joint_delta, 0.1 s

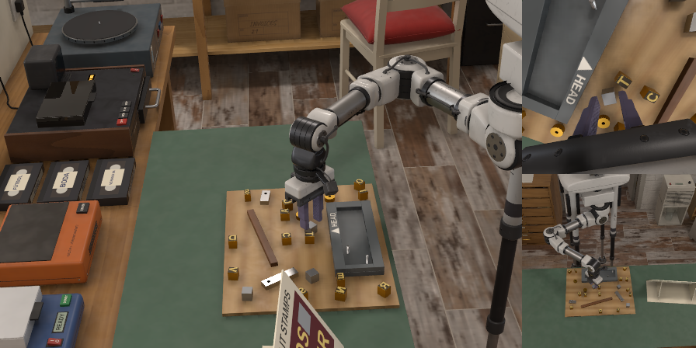R joints 81 89 -88 118 -89 92 -80, 638 -157 46, -1 0 -100, 89 46 -1, 32. Torso joints 630. Base. Camera 1080 1266 1150, -19 -81 -55, -96 26 -5

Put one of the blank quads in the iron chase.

R501494488501488492499500 B500500500
